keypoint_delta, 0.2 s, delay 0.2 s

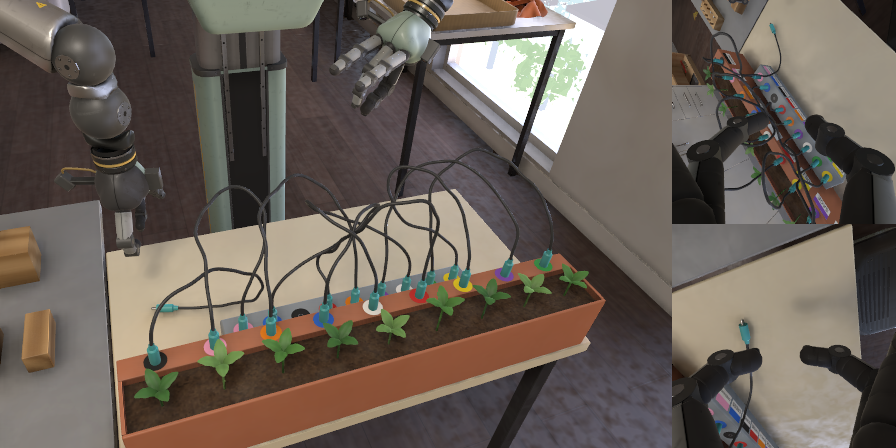R -286 601 656, 5 100 1, -11 0 99, 30, tips 0 -27 129, 23 99 132, 0 21 131, -23 103 129. L 69 388 766, -51 77 -39, 36 60 71, 32, tips 0 28 145, 23 -102 129, 0 -21 146, -23 -103 129. Base. Camera 711, 4 64 77, 100 -7 0

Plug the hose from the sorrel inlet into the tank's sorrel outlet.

R520541493487500504485500492t500505500i500504497m500499500r500500500 L499500501496496495501501501t500495500i500499500m500499500r500501500 B500500500
